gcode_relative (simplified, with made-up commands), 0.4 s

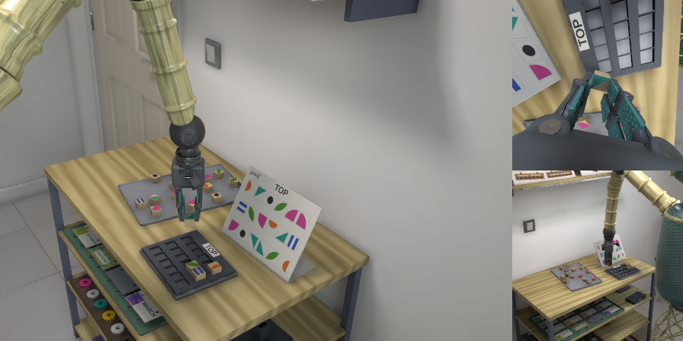R 583 -390 91, 2 0 -100, -42 91 -1, 25. Base. Camera -412 -933 825, 83 30 -47, 36 -93 4

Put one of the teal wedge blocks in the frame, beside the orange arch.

G91 G1 X-57.4 Y-59.6 Z-2.8 A-0.2 B0.5 C20.4 S15.0
